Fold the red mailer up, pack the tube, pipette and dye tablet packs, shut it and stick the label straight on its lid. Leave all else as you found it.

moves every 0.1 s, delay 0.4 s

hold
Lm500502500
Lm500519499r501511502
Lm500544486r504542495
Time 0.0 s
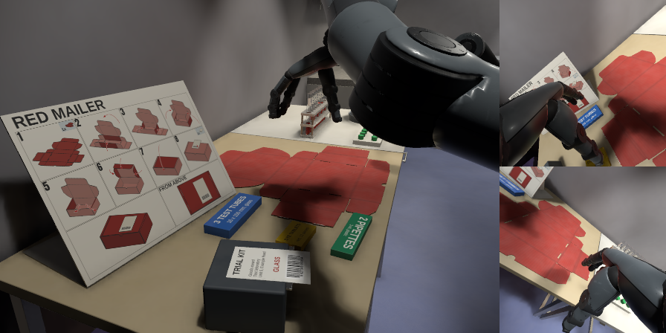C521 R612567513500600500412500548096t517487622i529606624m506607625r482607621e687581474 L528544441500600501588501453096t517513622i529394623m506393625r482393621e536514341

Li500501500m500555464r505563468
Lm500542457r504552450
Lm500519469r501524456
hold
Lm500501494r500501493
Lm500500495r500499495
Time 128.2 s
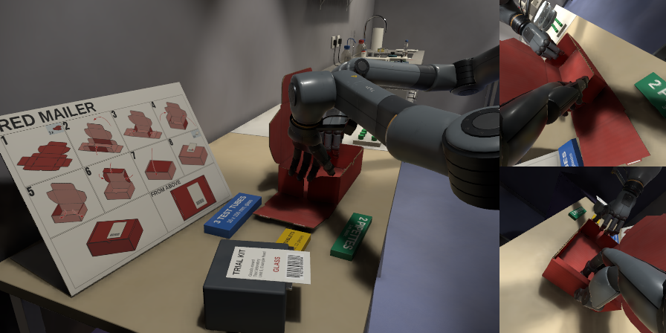C521 R559589506500600500452499412004t517531623i524551620m506551568r486542557e656541530 L527585444474595485467477408000t566405580i527418605m506416610r484421606e564535349

R501515506
L500509501
Rm500497500
hold
R501516506495501500500t503526491i499490495 Lt501501500
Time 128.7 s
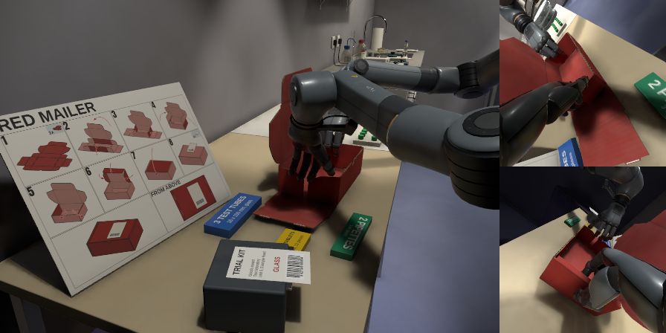C521 R559589506495599491453490412005t517530623i524550620m506552569r486542557e657542530 L527585443474595484468476408000t566405580i527419605m506415611r484421606e564535349

R501517506493501501500t502519494i500496498m500497499r500501499
R501518506492501502500t502515496i500499500
R501519506492501502500t501513497i500501501
R501519506493501501500t501511497i500503501
Rt500510498i500503501 Lt502501500
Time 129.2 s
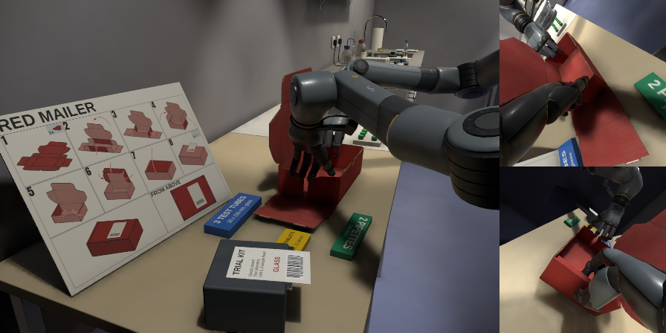C521 R559589506493599490453488413006t517529623i524551621m506553570r486543556e657543530 L527585443474595484468476408000t566405579i527419605m506415611r484421606e564535349

Rt500510498i500503501 Li500498502m500500501
Rt500509498r500500501
Ri500502500m500497500r500499501
R502519507t501509498i500501500m500496501 Lm500501500
Ri500501500r500499501 Li500497501
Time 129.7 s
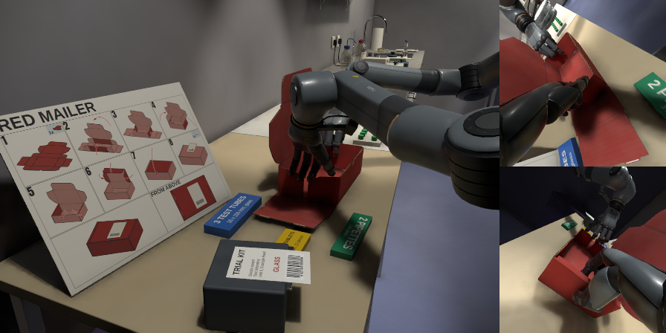C521 R558589506490598485453482413012t517526624i524556623m506552569r486543556e658544529 L527585443474595484468476408000t567405579i527420605m506415611r484421606e564535349

Lt501501500
Rr500500501
Rr500500501
Rt500509499i500499500r500499502 Lm500499500
Rt501515497i499493498m500496502r500499503
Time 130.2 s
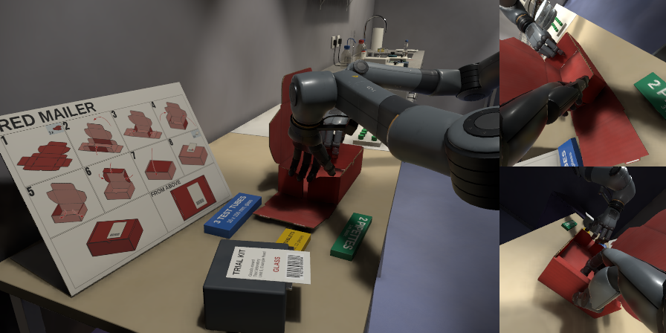C521 R558589506490598485453482413014t517525624i525559623m506551569r487542557e658544529 L527585443474595484468476408000t567405579i527419605m506416611r484421606e564535349

R502517506499501497500t502526492i498483493
R501517506501500496500t504536486i498474486m500496501r500500502 Lt500500501
R501517506501500496500m500497500r500500501
R501515506502501495500t504535486i499485491r500499500
R501512505504502493500i499486492r500499500 Li500497500
R501509504507502492500 Lm500499500
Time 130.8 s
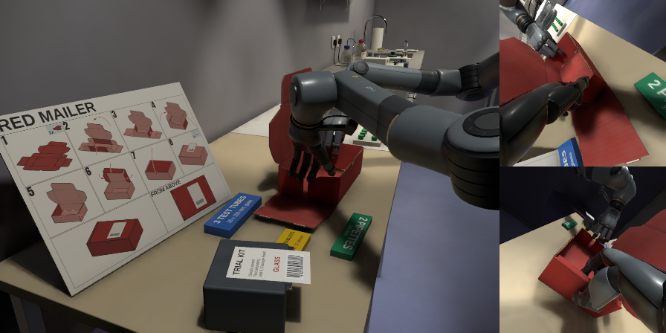C521 R558589506491599487453485413009t517527623i524553622m506552570r486543557e658543530 L527585443474595484468476408000t567405579i527419605m506416611r484421606e564535349

R500506503508501492500m500498500
R500505503504500495500t504531487 Lm500498500
R500507504496500500500i498482490m500498499 Li500498501
R501510504489500505500
R501513505486500506500 Lt501500500m500498501
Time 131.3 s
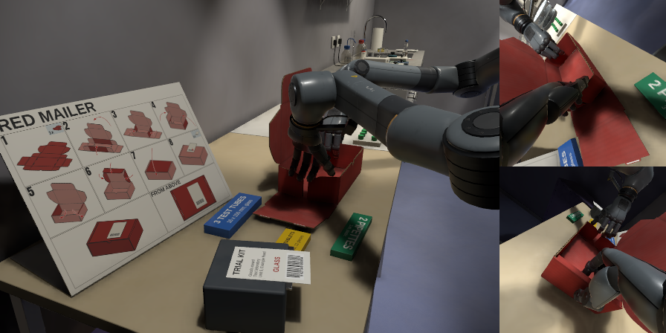C521 R559590507500600502452502412003t516531623i524550620m506551569r486543556e654540531 L527585444475595484468476408000t567405580i527419604m506416610r484421606e564535349

R502514506488500505500i499485491
R502515506492501502500 L500509500t501501500
Lt499500500
Rt504534486i499486492m500498499 L500509501i500499502
Lt501501500
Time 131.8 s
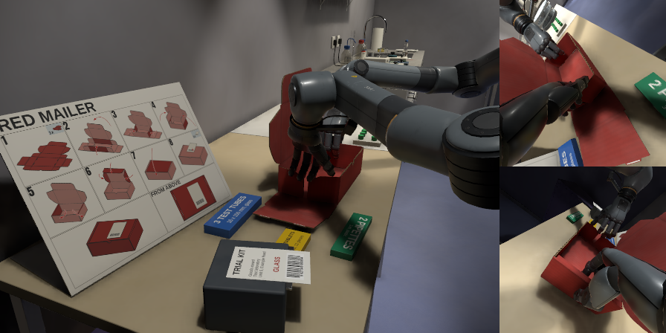C521 R558590506496600493453492412004t516529623i524548620m506551570r486544556e657542530 L527585444474595484468476408000t566404579i527419604m506415610r484421606e564535349

R502516506494502500500t503528490i499491495r500499499
R502517506492502501500t502521493i500497498 Lm500500501
R502518506491502501500t502517495i500501500
R502518507491502501500t501515496i500503501 Lm500501500
R502519507492501501500t501513497i500503502
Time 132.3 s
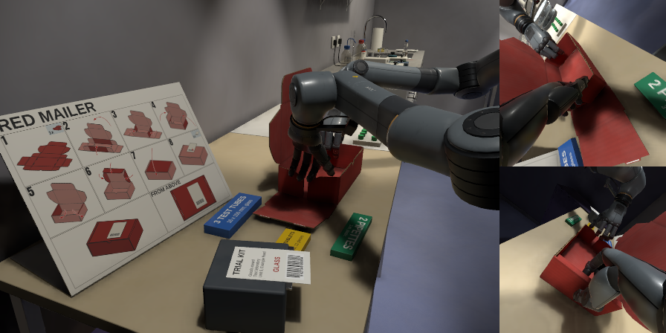C521 R558590506494599492453490412005t517529623i524549620m506551570r486544557e657543530 L527585443474595485468476408000t566405579i527420605m506414611r484421606e564535349

Rt500512498i500503502 Li500497501
R502519507494502499500t500511498i500502501r500499500
hold
Rt501511498
Ri500499500m500497500r500499501
